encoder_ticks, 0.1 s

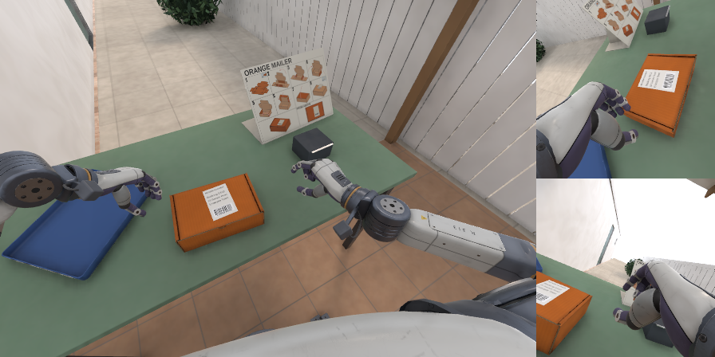R joints -7 67 -25 137 -28 -25 95, 460 -178 971, 57 45 -69, 71 14 69, 22, tips 15 21 124, 15 73 125, 7 44 75, -10 40 65, -22 39 59. L joints 63 68 -69 120 78 -54 21, 480 202 961, -11 -15 -98, -84 55 1, 36, tips 15 -22 125, 21 -72 126, 4 -72 125, -13 -73 121, -27 -75 109. Torso joints 704. Base. Head -13 50. Camera 125 -18 1411, 62 -15 -77, -23 -97 0
1965,2805,1766,3602,1734,1763,3126,22,15,21,124,15,73,125,7,44,75,-10,40,65,-22,39,59,2769,2824,1263,3415,2935,1437,2286,36,15,-22,125,21,-72,126,4,-72,125,-13,-73,121,-27,-75,109,704,0,0,2048,1897,2619

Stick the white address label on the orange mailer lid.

1965,2805,1765,3602,1734,1762,3125,22,15,21,124,15,73,125,7,44,75,-10,40,65,-21,39,58,2758,2912,1282,3461,2930,1454,2350,43,15,-17,125,21,-77,126,4,-77,125,-13,-77,121,-27,-79,109,704,0,0,2048,1897,2619
